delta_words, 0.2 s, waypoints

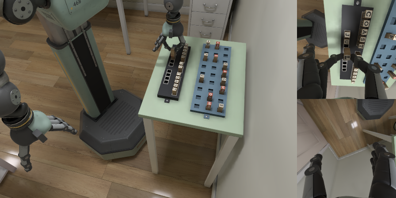R -326 571 264, 0 100 0, 60 0 80, 126, tips 0 -75 145, 23 74 147, 0 74 147, -23 74 147. L 64 711 807, 0 100 0, 96 0 -27, 13, tips 0 17 144, 23 -85 142, 0 -13 145, -23 -83 144. Base. Camera 803, -6 81 59, 100 7 0

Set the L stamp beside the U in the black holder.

R right 0 L left 1 down 10 close 12t500492497i500500500m500510496r500495496 B500500500
